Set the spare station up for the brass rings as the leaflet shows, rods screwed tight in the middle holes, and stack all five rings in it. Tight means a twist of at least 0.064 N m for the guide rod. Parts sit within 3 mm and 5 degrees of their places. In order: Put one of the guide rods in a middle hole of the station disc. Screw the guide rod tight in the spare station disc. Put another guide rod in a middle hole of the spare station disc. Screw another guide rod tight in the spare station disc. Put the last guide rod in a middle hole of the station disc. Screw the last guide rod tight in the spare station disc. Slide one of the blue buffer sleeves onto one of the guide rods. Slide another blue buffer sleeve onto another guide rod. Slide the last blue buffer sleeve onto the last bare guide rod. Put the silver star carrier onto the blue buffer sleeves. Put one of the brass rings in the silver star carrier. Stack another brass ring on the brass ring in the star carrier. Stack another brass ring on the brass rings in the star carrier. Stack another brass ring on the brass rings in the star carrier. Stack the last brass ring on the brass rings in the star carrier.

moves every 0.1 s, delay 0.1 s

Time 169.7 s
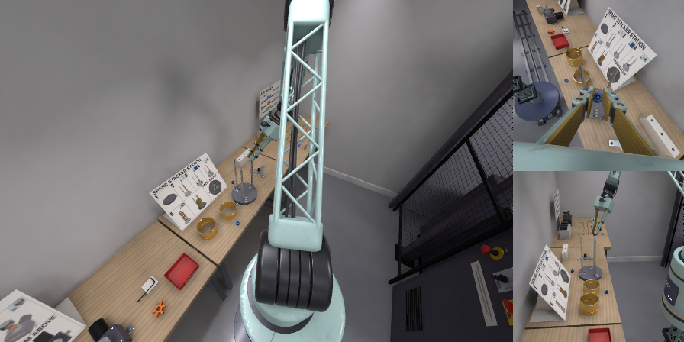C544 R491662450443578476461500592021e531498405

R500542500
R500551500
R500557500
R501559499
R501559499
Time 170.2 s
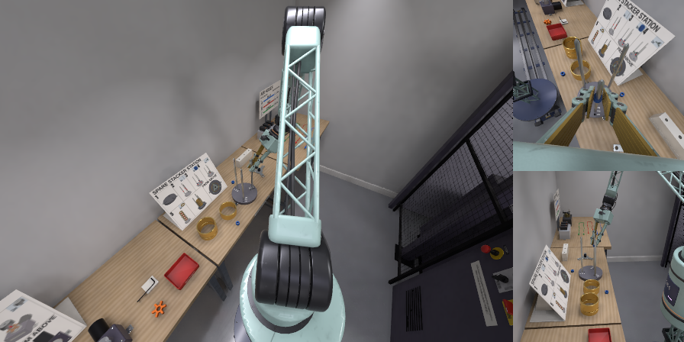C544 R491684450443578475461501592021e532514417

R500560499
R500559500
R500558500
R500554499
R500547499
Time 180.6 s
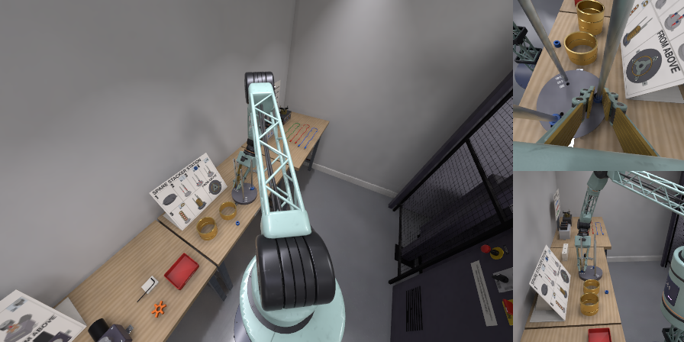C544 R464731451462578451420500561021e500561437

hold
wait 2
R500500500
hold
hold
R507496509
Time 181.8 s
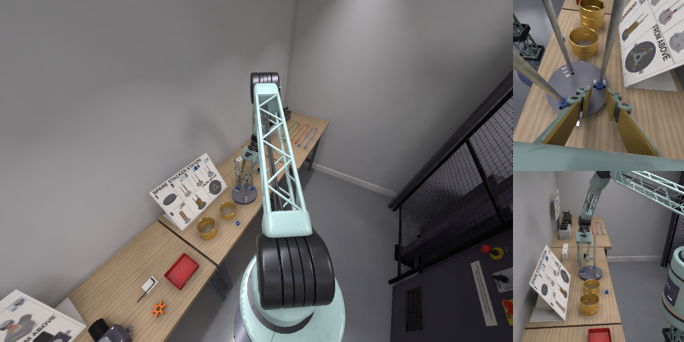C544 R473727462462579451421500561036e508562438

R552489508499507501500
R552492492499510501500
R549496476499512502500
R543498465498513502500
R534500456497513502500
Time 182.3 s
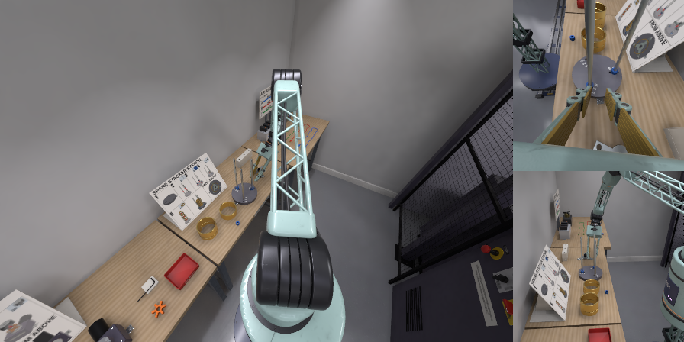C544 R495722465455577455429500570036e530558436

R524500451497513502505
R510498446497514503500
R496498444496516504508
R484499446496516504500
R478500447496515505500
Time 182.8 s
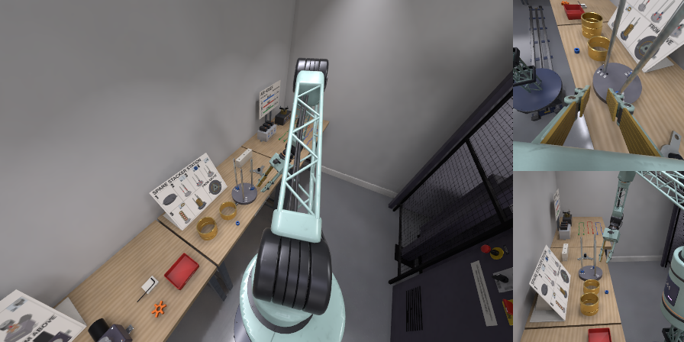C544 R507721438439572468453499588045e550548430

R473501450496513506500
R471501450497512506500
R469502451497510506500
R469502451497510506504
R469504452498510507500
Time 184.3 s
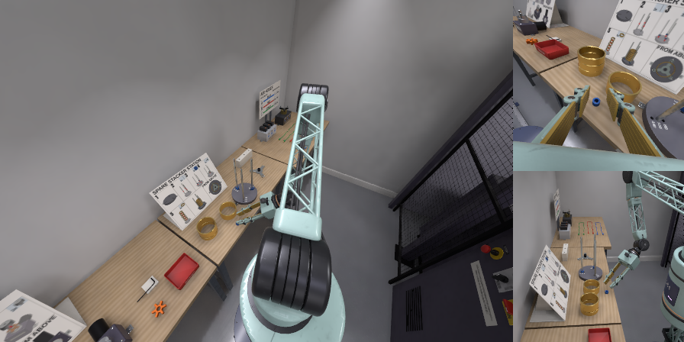C544 R475727385417556496495500600046e557572434

R500500500500500500492
hold
hold
hold
hold
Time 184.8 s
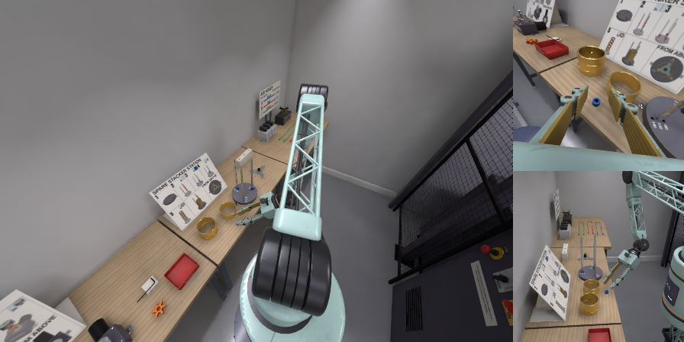C544 R475727385417556496495500600055e557572434

hold
R496507499
R493514498
R492520498
R495520499
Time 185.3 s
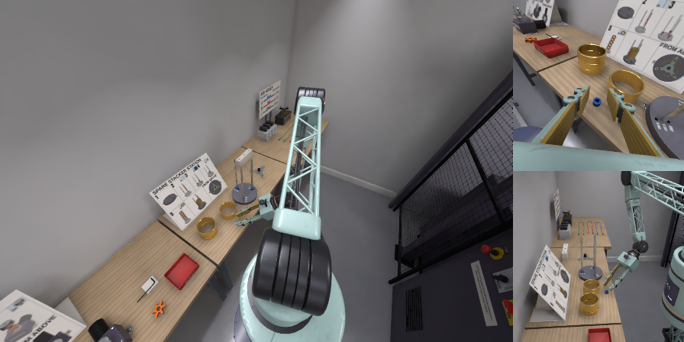C544 R473731384417556496495500600046e556576435

R497517500
R498512500
R499507500
R500505500500501499500
hold
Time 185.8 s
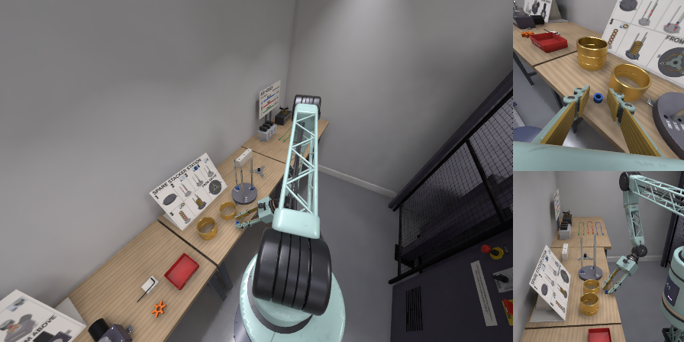C544 R471738384417555496495500600046e554584437

R500501500
hold
R500500500500500500464
hold
hold
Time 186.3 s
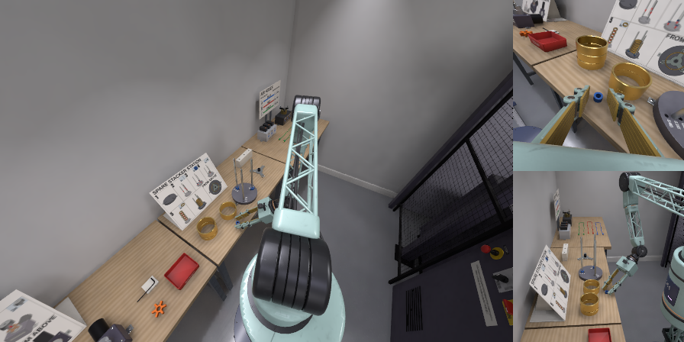C544 R471738384417556496496500600046e553585437

hold
hold
hold
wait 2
R500489501
R500477502
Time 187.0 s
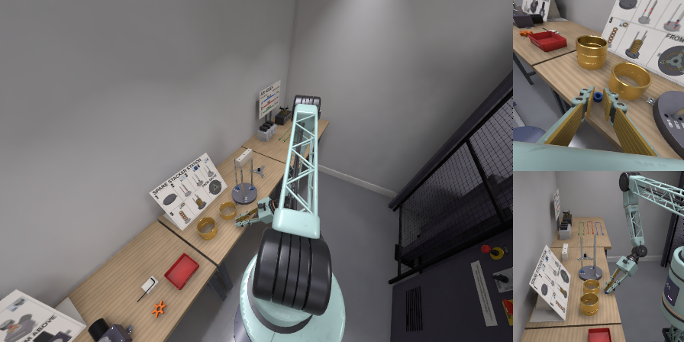C544 R471738384417556496496500600022e553585437

R501463505
R500455508500501500500
R501449511500501501500
R501447513500502502500
R502447515
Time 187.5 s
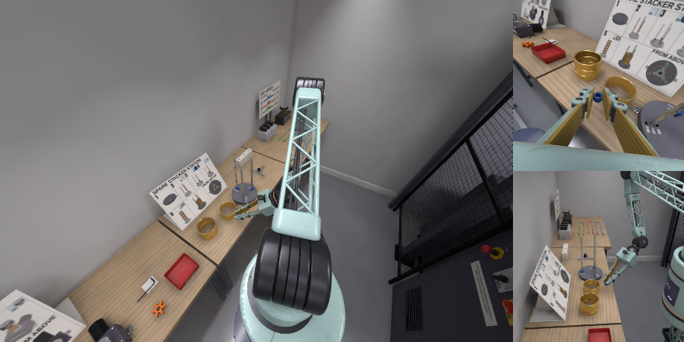C544 R472720388418557498498499600022e552562434

R503447516499502502500
R503447517
R503448517500501502500
R503448517
R503447516500501502500
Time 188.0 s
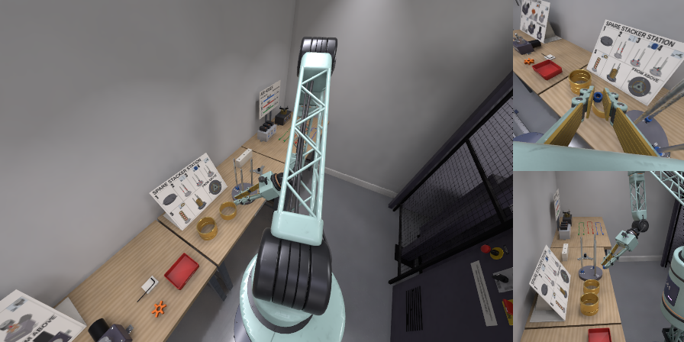C544 R473692395418557500501500600022e549529422

R503447517
R502448519500501502500
R503450523500501502500
R504452526500502502500
R505459532500504502500
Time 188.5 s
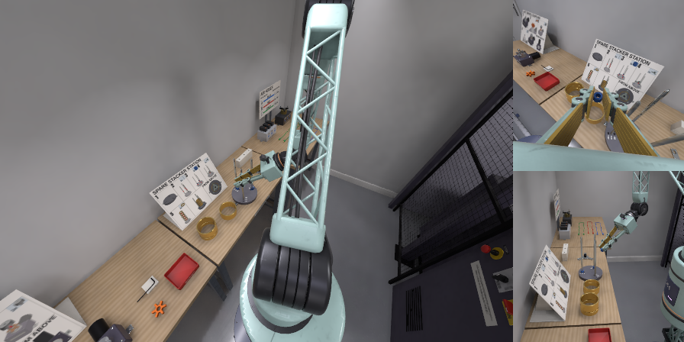C544 R475666405418557502502500600022e544499404

R506469537501505502500
R506485540501506502500
R507499537501506502500
R505508527501505501500
R504511517501504501500
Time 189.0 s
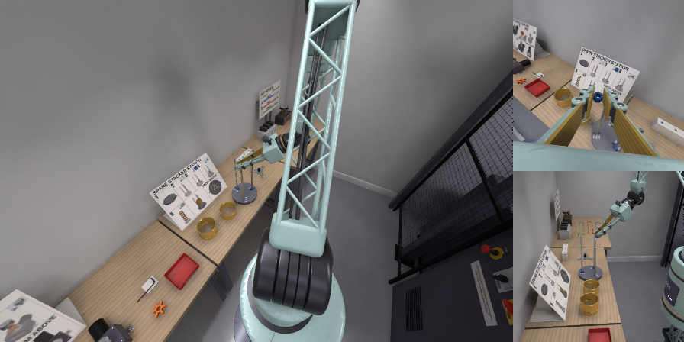C544 R478653422418556507509501600022e542489396

R502509508501503500500
R501507504
R500504502
hold
hold
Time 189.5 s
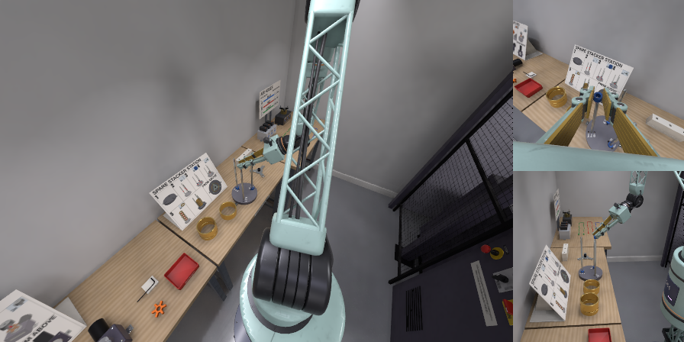C544 R479657427418556510512500599022e544493399

hold
R500506500
R500513500
R500518500
R500520500
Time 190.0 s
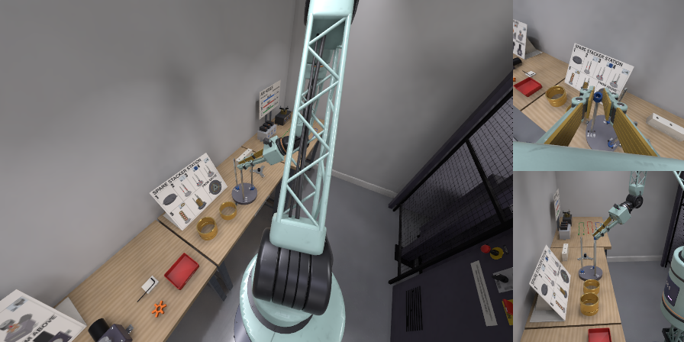C544 R478659427418556510512500599022e544495401

R500525500
R500531500
R499543500
R499552500
R499557500
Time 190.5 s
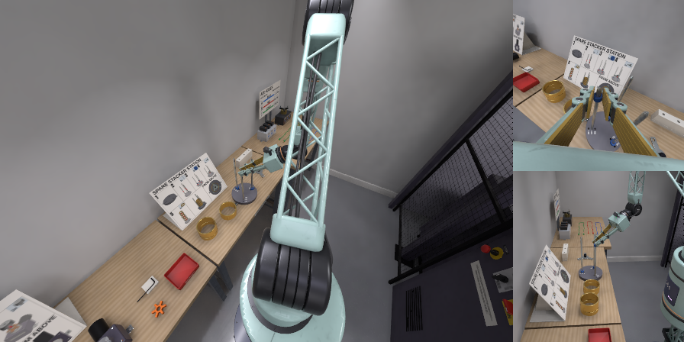C544 R479671427417555510512500599021e547509411

R499560500
R499560499
R499559499
R499559500
R499558499
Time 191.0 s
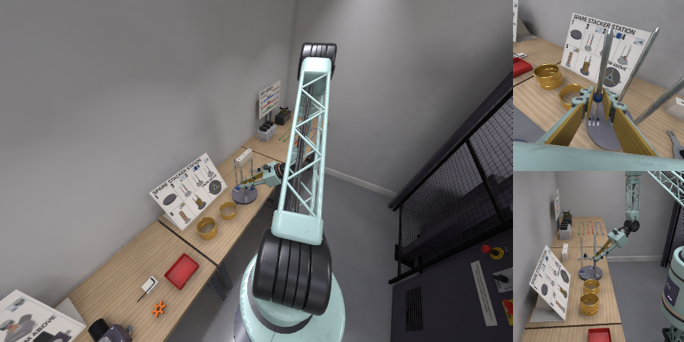C544 R479700427417554509511500599021e551539426

R499555499
R499547499
R499534499
R499523500
R500514500
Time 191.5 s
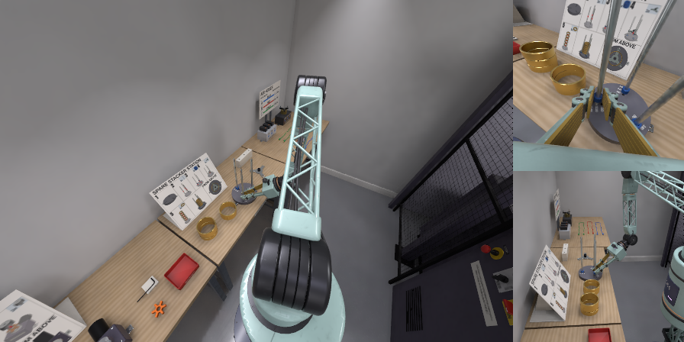C544 R479728427417555510512500599021e553565434

R500508500500500499515
R500504500
hold
R500500500
hold
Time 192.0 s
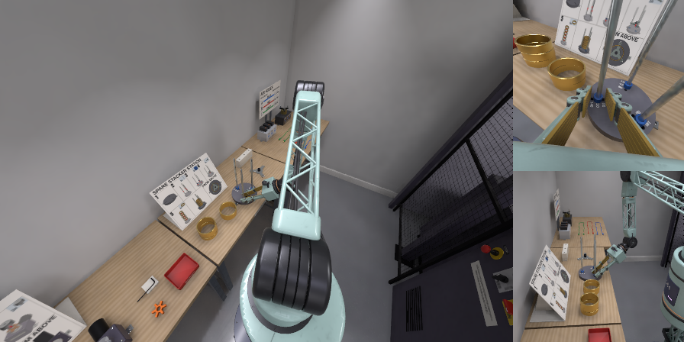C544 R479733427417555511513500599036e553569435

hold
hold
R511496499
R522492498
R533487500
R536486505500499499500
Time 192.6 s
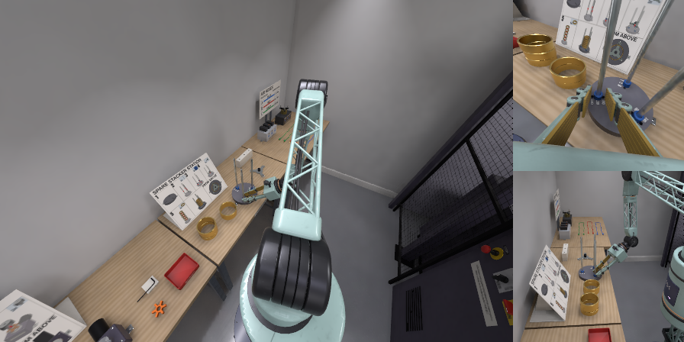C544 R483731426418556511513499599036e557567433

R538483517499497498500
R539481528499496497500
R536482540499497497500
R530484546499497496504
R522486552500498495500
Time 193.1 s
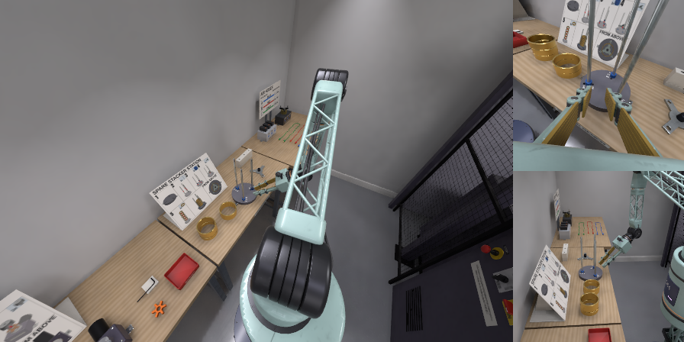C544 R500723434419558508510500600036e569556427

R514489555500499494507
R508493557500500492500
R505496559500500490500
R502499559501500492500
R502501559501501495500
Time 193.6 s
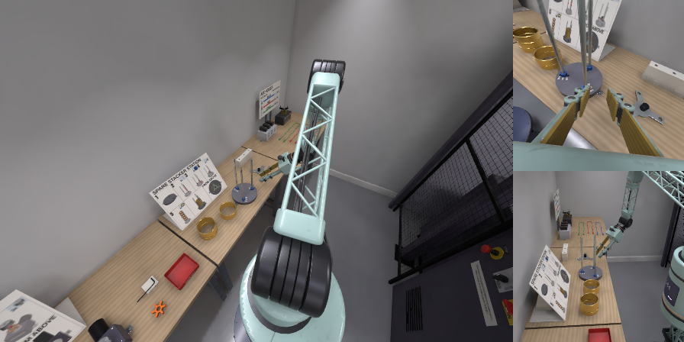C544 R509718463425567503506501600045e562549427

R501503559502501497500
R500504558502501498504
R498506552
R497508545
R496508532
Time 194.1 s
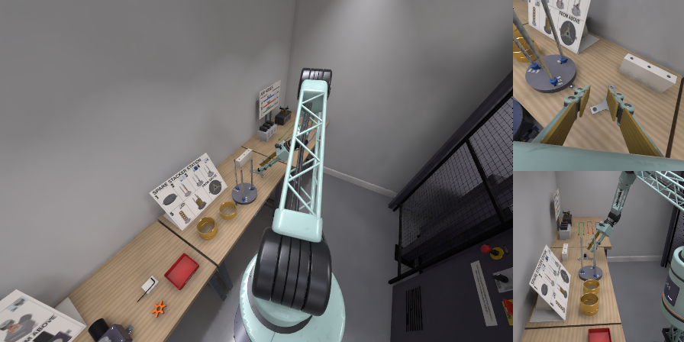C544 R510719490429570501504502600045e555558432

R496507521503502500497
R496507511
R496505506502502500500
R498503502
R499501501
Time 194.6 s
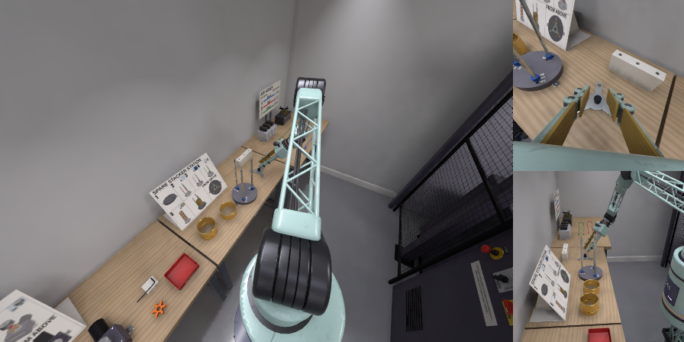C544 R509722502429571502504501600046e553566434

hold
hold
hold
hold
R496508500
R493517500
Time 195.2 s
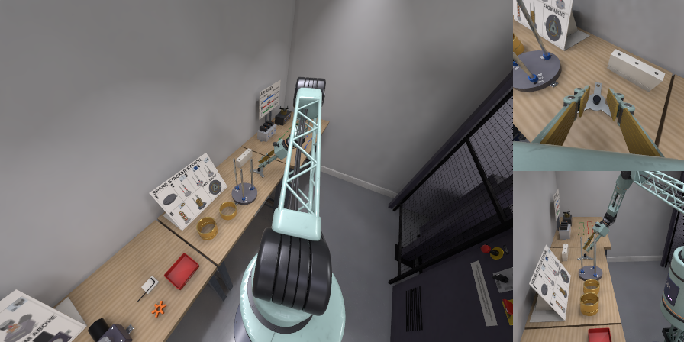C544 R508723502429571504505500600046e553566434

R492524499
R494525500
R496520500
R497515500
R499508500
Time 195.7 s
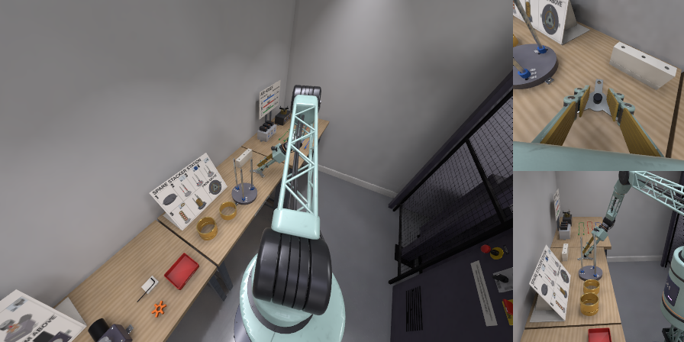C544 R505733502429570503505501600046e551575436

R500505500
hold
hold
hold
R501500500500501499465
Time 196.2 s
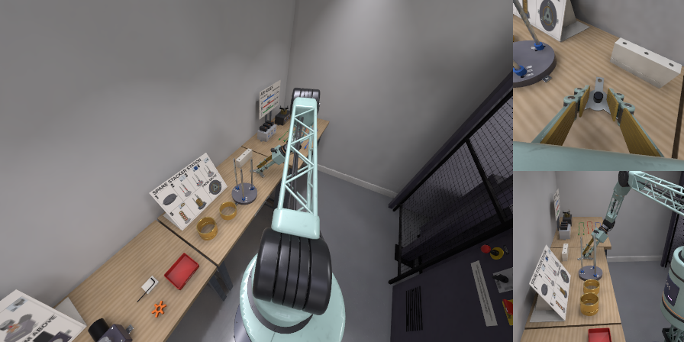C544 R505736502429570504505500600046e551577437

hold
R500500500500500500500
hold
hold
R500500500
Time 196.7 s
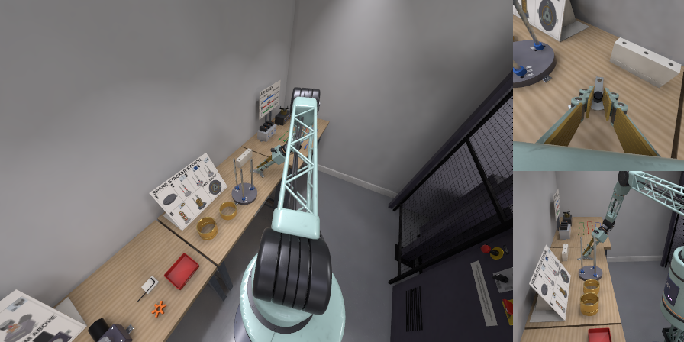C544 R505736502429571504506500600023e551577437

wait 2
R499489499500499500500
R498477497500497500500
R496461493500492500500
R494452488500487500500
R491448484499482500500
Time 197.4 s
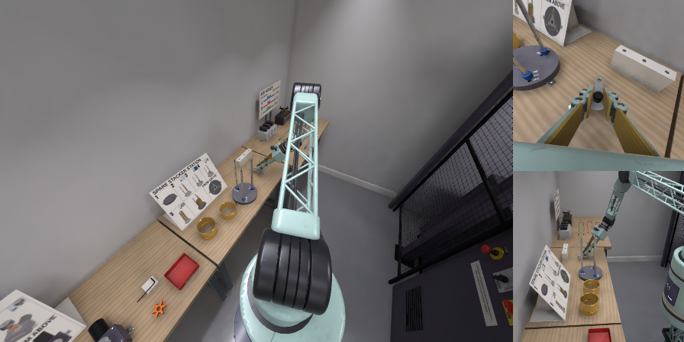C544 R504728501429571502502499600023e550570436

R489447480499478500500
R487448479498476501500
R486448478498474501500
R487449477498473501500
R486450477499473501500
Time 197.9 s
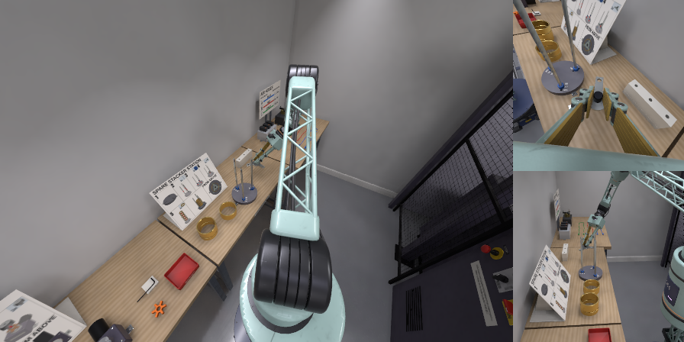C544 R499702491434572477466500594023e541553433

R486450477499473501500
R486449477498474501500
R486449477498474501500
R486450476498475500500
R485451475498477500500
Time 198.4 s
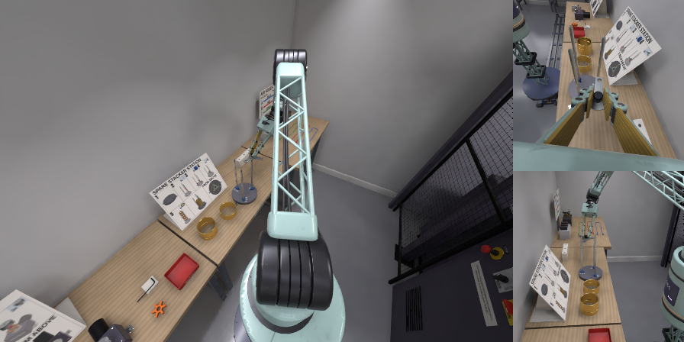C544 R492677479451572451429499570023e527540430

R485452472498479500500
R485454469498481501500
R484458465498482501500
R482467460498481500500
R482477457498480499500
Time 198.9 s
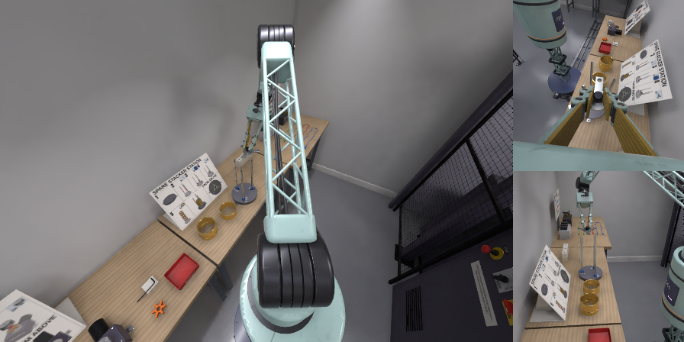C544 R484654464471572437409499541023e512523423

R484492459498478499500
R487504465498479500500
R491511476497484500500
R495511486498490500500
R499509494499495500500
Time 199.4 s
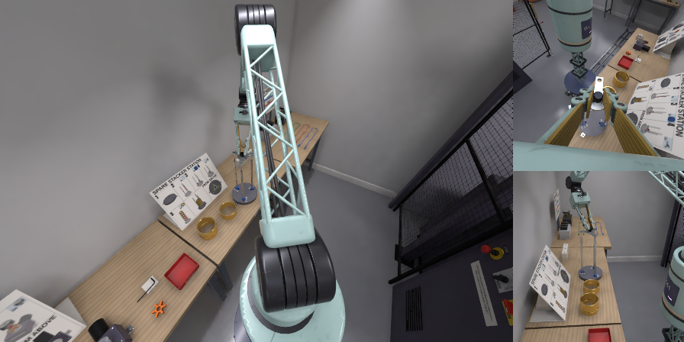C544 R477651446494571430400500509023e496514416

R500506498
hold
hold
hold
R500505501
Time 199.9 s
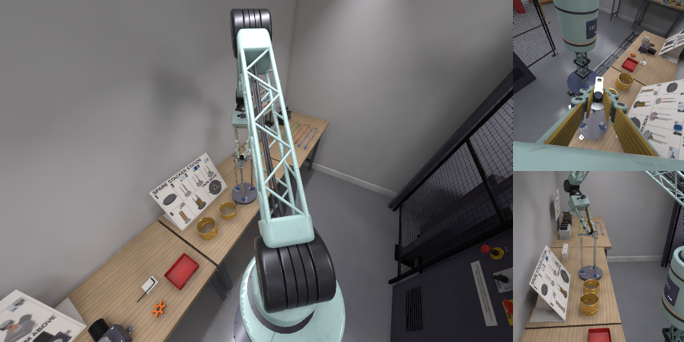C544 R477654444497571429400500505023e493516417

R500511501500501500500
R500517501
R500519501
R500522500500501500500
R500526500
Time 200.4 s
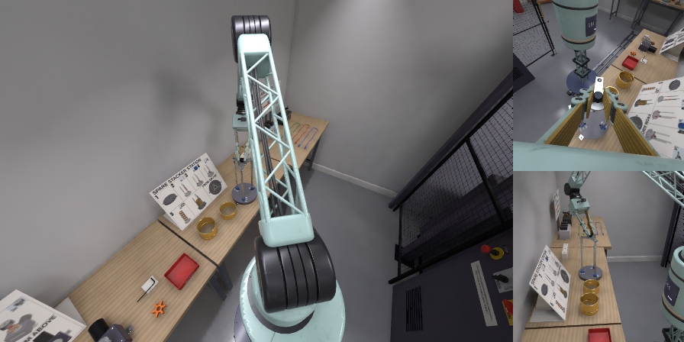C544 R477660444496570429400500505023e493520419

R500536500
R500546500
R500554501
R500556500
R500556500
